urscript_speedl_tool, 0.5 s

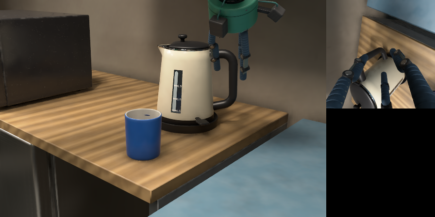R 172 164 870, 17 82 55, 43 44 -79, 64. Camera 347, 0 30 95, 100 -1 0

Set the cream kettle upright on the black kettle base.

speedl(in_tool([-0.011, 0.013, -0.021, 0.00, 0.00, 0.00]), a=5)
rq_move(128)
